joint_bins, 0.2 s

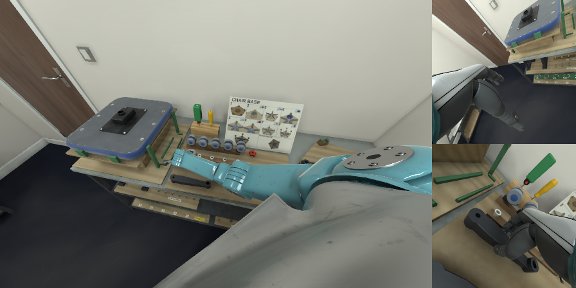R joints 37 0 -33 46 -20 -67 81, 554 -189 41, 0 0 -100, 71 -70 0, 27, tips 15 27 124, 21 69 125, 4 69 125. L joints -8 54 30 129 58 -88 17, 367 422 349, 0 0 -100, -100 0 0, 96, tips 15 12 123, 21 -106 124, 4 -106 125. Torso joints 444. Base. Head -34 48. Camera 96 -44 719, 55 -37 -74, -56 -83 0

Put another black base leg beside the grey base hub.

122 133 131 156 131 109 119 33 128 128 128 128 127 127 128 127 127 128 128 128 128 128 128 128 255 128 128 128 128 128 128 128 128 128 128 128 128 128 128 128
